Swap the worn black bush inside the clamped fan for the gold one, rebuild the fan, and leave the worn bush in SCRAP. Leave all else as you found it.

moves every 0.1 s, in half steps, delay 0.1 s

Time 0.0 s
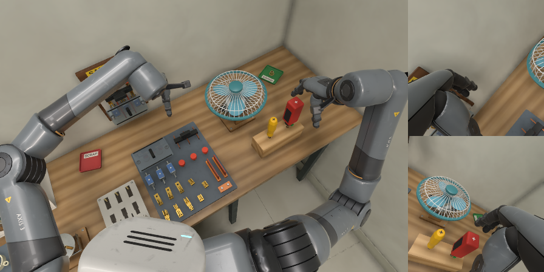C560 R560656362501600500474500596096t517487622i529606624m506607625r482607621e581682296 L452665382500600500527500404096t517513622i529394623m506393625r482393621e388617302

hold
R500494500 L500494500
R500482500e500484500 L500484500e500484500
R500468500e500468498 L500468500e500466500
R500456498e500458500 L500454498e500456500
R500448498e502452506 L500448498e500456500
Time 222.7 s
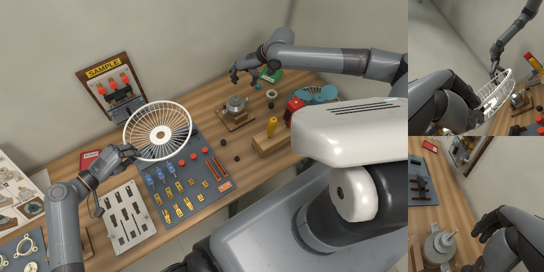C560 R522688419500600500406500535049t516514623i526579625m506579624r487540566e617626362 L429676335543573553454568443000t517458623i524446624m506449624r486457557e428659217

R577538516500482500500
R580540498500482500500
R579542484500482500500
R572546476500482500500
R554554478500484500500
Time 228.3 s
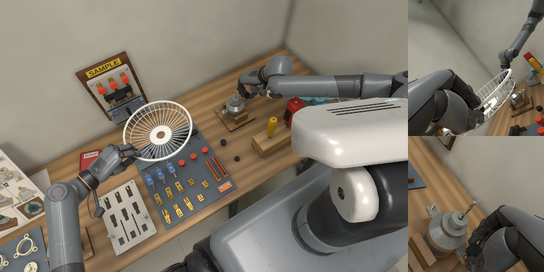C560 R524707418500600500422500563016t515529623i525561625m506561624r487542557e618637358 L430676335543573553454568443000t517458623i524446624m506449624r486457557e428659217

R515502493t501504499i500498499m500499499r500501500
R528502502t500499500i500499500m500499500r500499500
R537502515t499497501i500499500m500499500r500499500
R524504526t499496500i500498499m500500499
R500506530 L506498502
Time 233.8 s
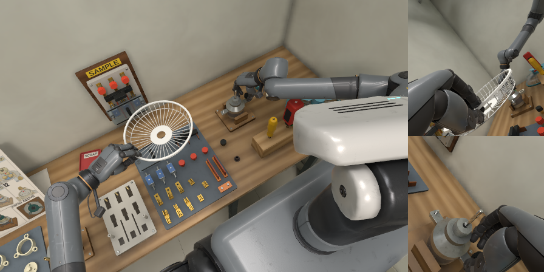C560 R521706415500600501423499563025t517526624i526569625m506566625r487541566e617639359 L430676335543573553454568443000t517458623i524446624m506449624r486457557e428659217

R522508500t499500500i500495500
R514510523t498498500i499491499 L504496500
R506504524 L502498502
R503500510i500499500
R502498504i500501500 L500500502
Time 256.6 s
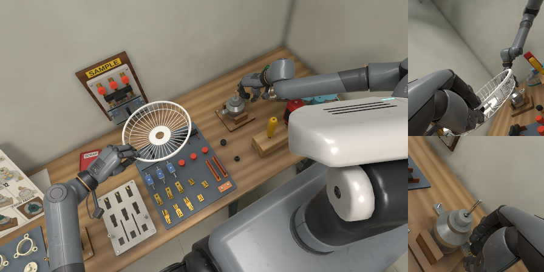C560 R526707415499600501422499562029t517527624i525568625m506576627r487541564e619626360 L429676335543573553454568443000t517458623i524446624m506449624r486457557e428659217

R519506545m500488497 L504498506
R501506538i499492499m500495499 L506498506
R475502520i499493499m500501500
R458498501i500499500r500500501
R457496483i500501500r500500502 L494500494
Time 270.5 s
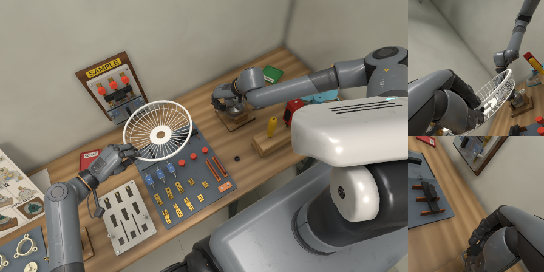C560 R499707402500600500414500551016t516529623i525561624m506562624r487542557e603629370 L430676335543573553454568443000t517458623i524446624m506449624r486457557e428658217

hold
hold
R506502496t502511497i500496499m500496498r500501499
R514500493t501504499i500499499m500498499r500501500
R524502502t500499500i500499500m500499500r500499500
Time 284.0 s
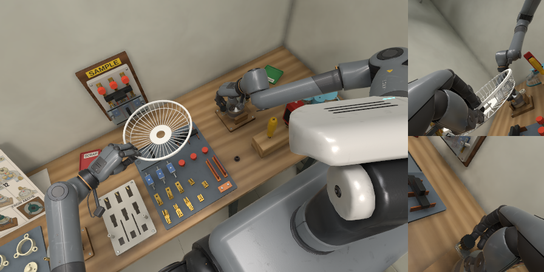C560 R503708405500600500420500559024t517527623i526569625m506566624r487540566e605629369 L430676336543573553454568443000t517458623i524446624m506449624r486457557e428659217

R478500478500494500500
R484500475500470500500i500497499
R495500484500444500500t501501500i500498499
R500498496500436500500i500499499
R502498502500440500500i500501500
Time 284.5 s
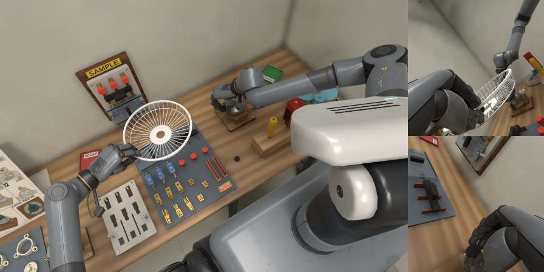C560 R499708403500600500408500540022t516525623i525561623m506566624r487540566e601626371 L429676336543573553454568443000t517458623i524446624m506449624r486457557e428659217

R502498506500446500500t500502500
R502498504500446498500i500502501
R500498500500448498500t500502500i500502501e478518506
R500498498498466500500t500502500i500502501
Rt500503500i500502500
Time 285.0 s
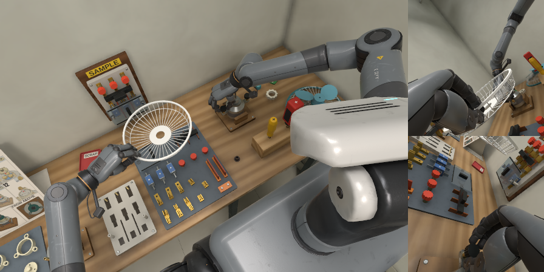C560 R499708403500600501401501489023t517526624i525564624m506566624r487540566e594620374 L429676335543573553454568443000t517458623i524446624m506449624r486457557e428659217

Ri500502500
hold
Ri500499500m500498500 L500500500
Ri500496500m500496500
R500500498t500501499m500496500
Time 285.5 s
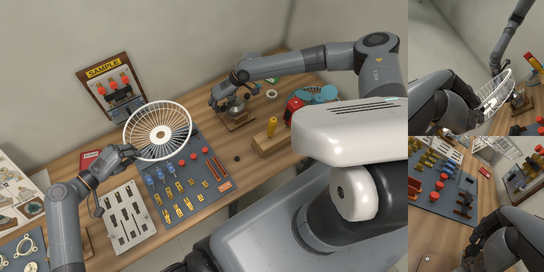C560 R499708403500600500401500483023t517526624i525566624m506566624r487540566e594621374 L429676336543573553454568443000t517458623i524446624m506449624r486457557e428659217

Ri500496500m500496500
Ri500498500m500496500
Rt501512498i500496499m500497499r500500499
Rt502524493i499491497m500493496r500500497
Rt503529491i499489496m500491495
R500500498500508500500t503530489i499487495m500489495r500500497
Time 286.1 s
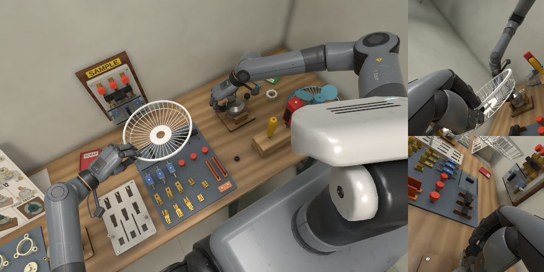C560 R499708403500600500401500483016t517528623i525562625m506561624r487540564e594621374 L430676336543573553454568443000t517458623i524446624m506449624r486457557e428659217

R498500500500518500500t504530488i499486494m500489494r500500497
R498500500500522500500r500500497
R498500500502524500500i499486495r500500497
R498500500502524502500t505529489m500488495r500500497
R498500502500524502500
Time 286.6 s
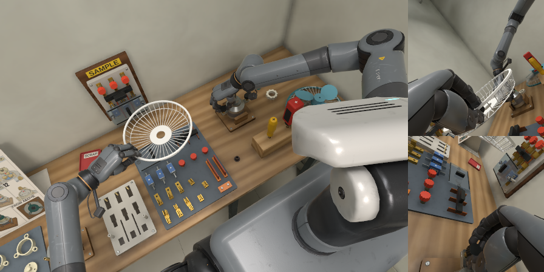C560 R499708403501600500400501501015t514530623i525562624m506561623r487540560e596619374 L430676336543573553454568443000t517458623i524446624m506449624r486457557e428659217

R498500502500524500500
R498500502500524500500t508529489m500487494r500501499
R498500502500524502500
R498500502500524502500
R498500502500524500500r500501499
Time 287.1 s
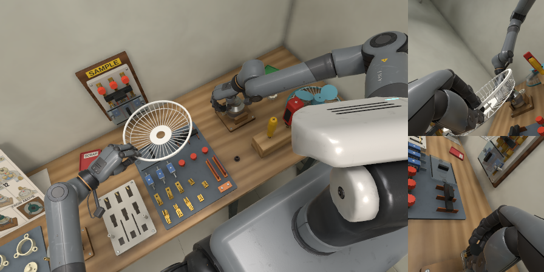C560 R499708403500600500403500523015t514530623i525561624m506561624r487541558e599620373 L430676336543573553454568443000t517458623i524446624m506449624r486457557e428659217

R498500502502526500500
R496500502502526500500
R496498502500524502500t509529488r500501499
R498498502500518502500
R498500502500512500500
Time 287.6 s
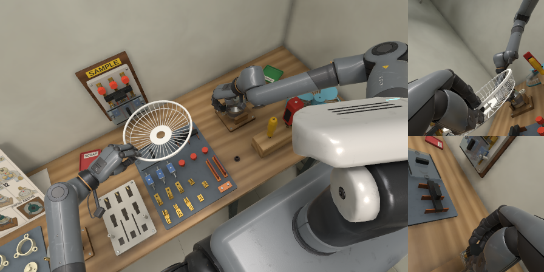C560 R499708403500600500410500543015t514530623i525561624m506561624r486542557e601626371 L430676336543573553454568443000t517458623i524446624m506449624r486457557e428659217

R496498502500510500500
R498498502500510500500t510529488
R498498502500508500500
R498498502502508500500
R498498502502510500500
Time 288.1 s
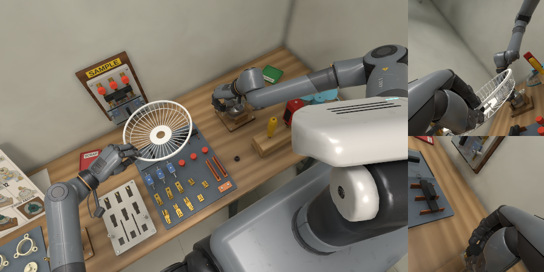C560 R499708403500600500414500550015t514529623i525561624m506561624r486543556e602628370 L430676336543573553454568443000t517458623i524446624m506449624r486457557e428659217

R498498502500510500500t511530488
R498498502500508500500
R498498502500508500500
R498498502500510500500
R498498502500510500500
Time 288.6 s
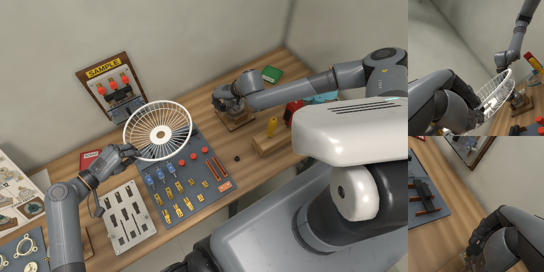C560 R499708403500600500417500556015t515529623i525561624m506561624r486543556e602630370 L430676336543573553454568443000t517458623i524446624m506449624r486457557e428659217

R500500500500496500500
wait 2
Rt511530488
hold
Rt506517495i499492497m500493497
Rt500502500i500499500m500499500
R500502500t499499500i500501500m500501500
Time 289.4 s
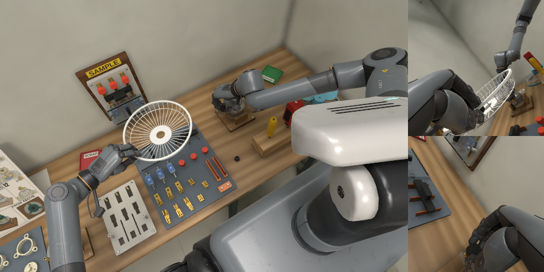C560 R499708403500600500417500555015t516529623i525561624m506561624r486543556e602630370 L430676336543573553454568443000t517458623i524446624m506449624r486457557e428659217

R500502500t499499500i500502500m500502500
R500492500t500499500i500502500m500502500
R500470500t500498500i500503500m500503500
R502446502500496500500t501493499i501508500m500508500r500499503 L506492504
R504428502500486500500t501488499i501513500m500513500r500498506 L517480511
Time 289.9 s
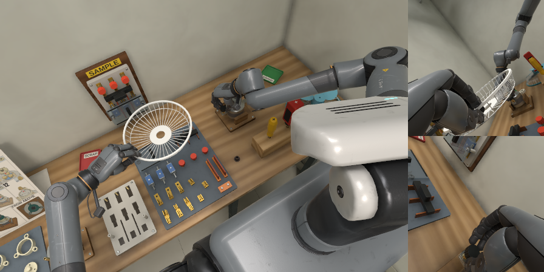C560 R499705403500600500417500556021t515526624i525564624m506564624r486543556e603628370 L429676336543573553454568443000t517458623i524446624m506449624r486457557e428659217

R507422508500480500500t501485500i502517500m500517500r500497507 L534476523
R513426515500478500500t501484501i502518501m500518501r500499506 L557480542
R522442524500478498500t501487500i501514500m500515500r500500505 L571490557502500502500
R529464534500478498500t500492500m500509500 L579498562e485500537
R533484540498478500500t500496500 L581500562502500502500e483498543
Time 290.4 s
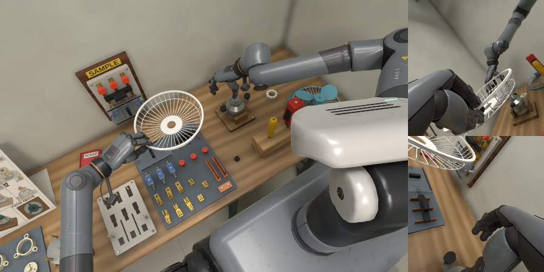C560 R502686406500600501409500541064t517506624i527587625m506587625r487540565e607614370 L441672344543573553454568443000t517458623i524446624m506449624r486457557e426659222

R537502543498478500500 L581502560e486502549
R542516549500476500500 L583502562502498502500e488506555
R550534554500472500500 L581502562e493508561
R561544558500470500500 L583502562502500502500e497508566
R570546553500472500500 L581504562e503512570
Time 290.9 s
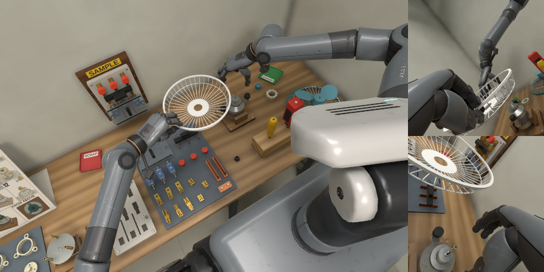C560 R514688419500600500402500519072t517502624i528590624m506591624r487540566e607612369 L464673362541574554452568444000t517458623i524446624m506449624r486457557e422660236

R580548546500480500500 L581504562502500502500e514520573
R585548538500490500500 L583502562e528530576
R588546529 L581504558502498502500
R594548521 L577512556502498502500
R589550513 L564520547
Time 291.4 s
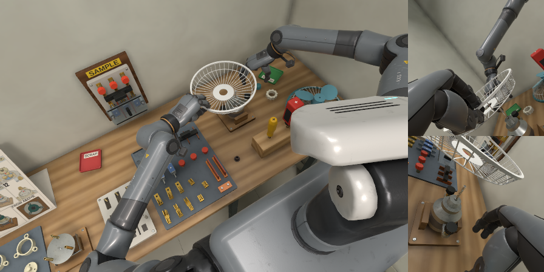C560 R538702432500600500400500504072t517502624i528590624m506591624r487540566e610621367 L488675380540574554451567444000t517458623i524446624m506449624r486457557e430667260

R581556510 L540530531502500502500
R563558509e500522496 L517536515
R540558505 L504540504
R520544502 L500540500
R508522499 L498538500
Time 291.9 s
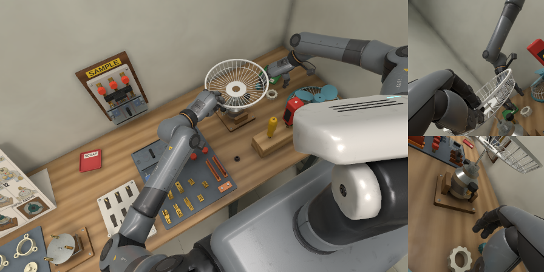C560 R555717434500600500400500504072t517502624i528590624m506591624r487540566e611626366 L496683386539574554450567445000t517458623i524446624m506449624r486457557e434670265

L500536500
L500534498
L500528498
hold
L498502500
